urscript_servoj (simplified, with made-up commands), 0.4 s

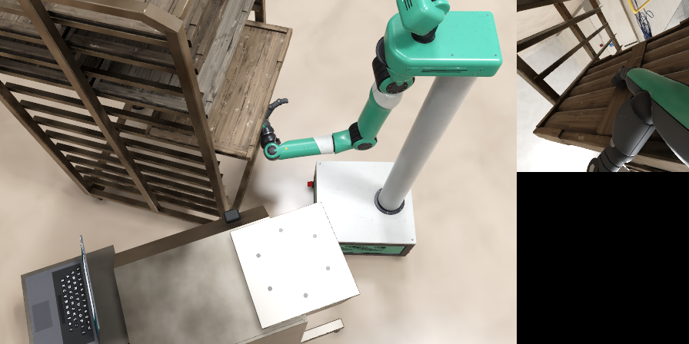R joints -7 -1 86 -110 -80 -9, 518 -202 1008, -31 -85 42, 94 -35 -3, 119, tips 21 -44 130, 31 160 131, 13 159 131. Camera 434 1003 2758, 5 -43 -90, -100 -4 -4
servoj([-0.1228, -0.0099, 1.5073, -1.9204, -1.3880, -0.1519])
rq_move(0)
set_thumb([0.021, -0.044, 0.130])
set_index([0.031, 0.160, 0.131])
set_middle([0.013, 0.159, 0.131])

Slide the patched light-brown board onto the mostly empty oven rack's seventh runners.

servoj([-0.0677, 0.1643, 1.3024, -1.9548, -1.3637, -0.0694])
rq_move(1)
set_index([0.030, 0.159, 0.131])
set_middle([0.002, 0.161, 0.131])
